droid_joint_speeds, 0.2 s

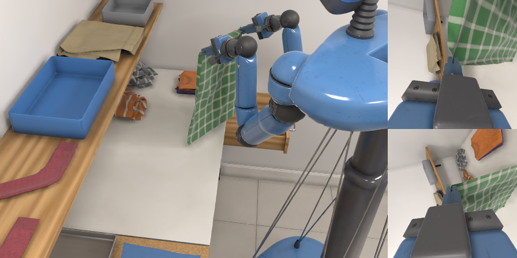R joints 3 32 129 13 -99 82, 636 -200 1204, 87 17 -47, -45 -14 -88, 2. L joints -24 32 136 -21 -106 -85, 577 75 1227, 89 -2 -45, -45 1 -89, 2. Torso joints 646. Base. Camera -553 1180 2083, 58 -54 -62, -67 -74 2

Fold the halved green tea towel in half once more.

[0.04, 0.13, 0.11, -0.01, -0.11, 0.28, 1.00, 0.01, 0.31, -0.09, 0.00, -0.15, -0.13, 1.00, 0.000, 0.000, 0.000, 0.00]
